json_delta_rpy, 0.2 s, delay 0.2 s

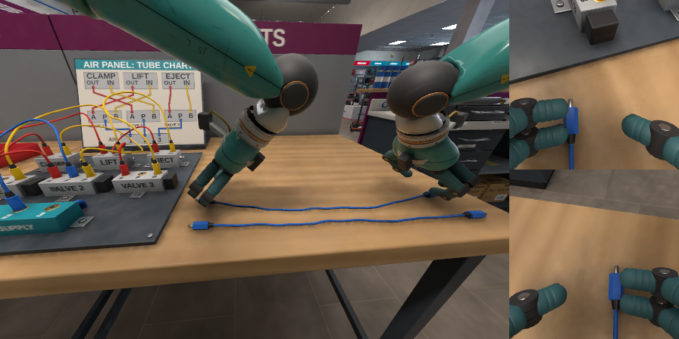R 517 -362 874, 27 -59 -76, -93 -36 -5, 41, tips 0 -30 130, 12 28 131, -12 28 131. L 495 93 876, 22 58 -78, 96 -29 5, 41, tips 0 30 130, 12 -27 131, -12 -28 131. Base. Head 0 26. Camera 200 0 1058, 90 0 -43, 0 -100 0

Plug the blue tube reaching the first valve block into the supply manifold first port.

{"right": {"position": {"x": -3.0, "y": -1.4, "z": 0.2}, "rotation": {"roll": 0.0, "pitch": 1.6, "yaw": 0.0}, "grip": 0.19, "thumb": {"thumb_x": 0.0, "thumb_y": 5.3, "thumb_z": -0.9}, "index": {"index_x": 0.0, "index_y": -4.8, "index_z": -0.2}, "middle": {"middle_x": 0.0, "middle_y": -4.9, "middle_z": -0.2}}, "left": {"position": {"x": -3.0, "y": 1.5, "z": -0.4}, "rotation": {"roll": 0.1, "pitch": 1.8, "yaw": -0.1}, "grip": 0.19, "thumb": {"thumb_x": 0.0, "thumb_y": -6.2, "thumb_z": -0.8}, "index": {"index_x": 0.0, "index_y": 3.4, "index_z": -0.2}, "middle": {"middle_x": 0.0, "middle_y": 0.3, "middle_z": 0.0}}}
